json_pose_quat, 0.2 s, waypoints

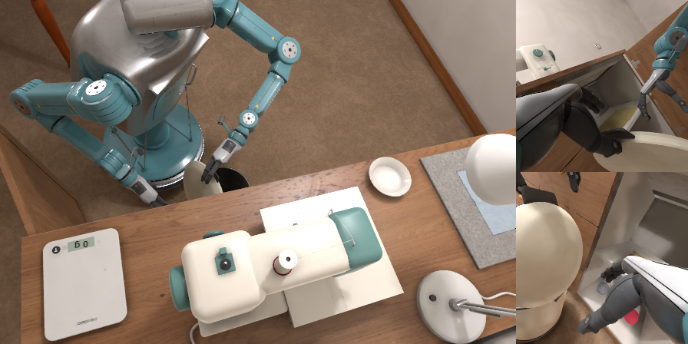R 297 -285 495, 19 28 -94, 90 -42 6, 89, tips 15 -5 125, 21 99 125, 4 99 125. L 428 -157 610, -13 -62 -78, -11 79 -61, 70, tips 15 -5 125, 21 -89 125, 4 -89 125. Camera 721 -556 1653, -13 42 -90, 87 48 10
{"right": {"position": [0.297, -0.285, 0.495], "rotation": [0.066, -0.829, -0.533, -0.158], "gripper": 0.089, "thumb": [0.015, -0.005, 0.125], "index": [0.021, 0.099, 0.125], "middle": [0.004, 0.099, 0.125]}, "left": {"position": [0.428, -0.157, 0.610], "rotation": [0.079, 0.031, -0.942, 0.325], "gripper": 0.070, "thumb": [0.015, -0.005, 0.125], "index": [0.021, -0.089, 0.125], "middle": [0.004, -0.089, 0.125]}}

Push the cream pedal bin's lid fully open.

{"right": {"gripper": 0.090, "thumb": [0.015, -0.005, 0.124]}, "left": {"position": [0.411, -0.196, 0.622], "rotation": [0.101, 0.022, -0.945, 0.309], "gripper": 0.068, "thumb": [0.016, -0.006, 0.124], "index": [0.021, -0.090, 0.125], "middle": [0.004, -0.090, 0.125]}}
